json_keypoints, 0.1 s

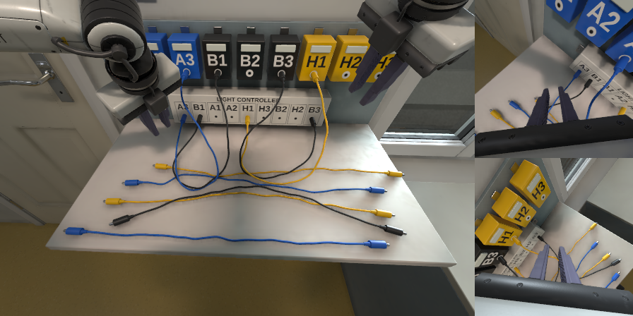R 521 -209 212, 43 -11 -90, -80 -50 -33, 23. L 525 212 108, 42 18 -89, 74 -64 21, 23. Base. Camera 150 5 407, 69 4 -73, 6 -100 0
{"right": {"points": [468.9, -195.9, 319.7, 537.9, -198.0, 219.3, 503.5, -219.2, 205.2]}, "left": {"points": [474.9, 189.8, 215.3, 540.8, 198.1, 113.0, 509.3, 225.7, 104.0]}, "base": [0.0, 0.0, 0.000]}

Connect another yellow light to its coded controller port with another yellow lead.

{"right": {"points": [468.4, -233.4, 310.9, 530.0, -251.0, 207.2, 492.1, -267.4, 196.3]}, "left": {"points": [466.1, 177.2, 211.1, 526.4, 197.2, 107.1, 491.5, 221.0, 100.3]}, "base": [0.1, 0.0, 0.000]}
